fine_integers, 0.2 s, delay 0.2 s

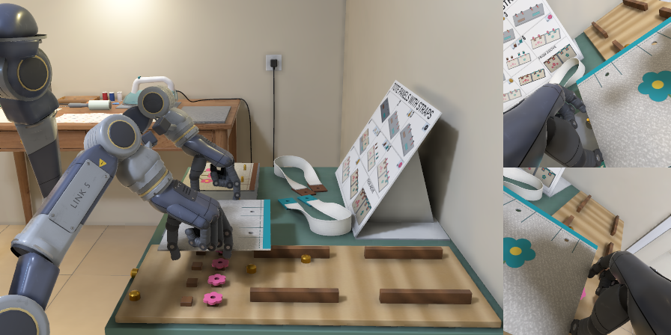R 441 30 74, 3 11 -99, 100 0 3, 47, tips 14 4 125, 16 89 125, 6 44 74, -10 40 66, -21 39 59. L 442 271 76, 3 -10 -99, -100 0 -3, 41, tips 13 -9 124, 14 -86 125, 6 -44 69, -10 -41 61, -21 -40 55. Base. Camera 561 -758 473, -4 95 -30, 100 4 -1
44117,3041,7430,-21822,-21763,-1502,4717,1440,429,12463,1567,8936,12514,615,4355,7399,-955,4037,6610,-2094,3880,5914,44229,27125,7565,21885,-21873,1441,4089,1296,-896,12406,1364,-8602,12536,614,-4369,6869,-979,-4111,6087,-2116,-3994,5495,0,0,0

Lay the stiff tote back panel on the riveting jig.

40876,11534,7313,-21789,-21757,-1462,4613,1983,497,12501,1567,8936,12614,617,4356,7396,-961,4047,6581,-2068,3875,5905,41001,35130,7382,21722,-21921,1354,4500,1533,-562,12407,1464,-8802,12536,650,-4368,7157,-976,-4090,6356,-2127,-3982,5763,-1,19,1
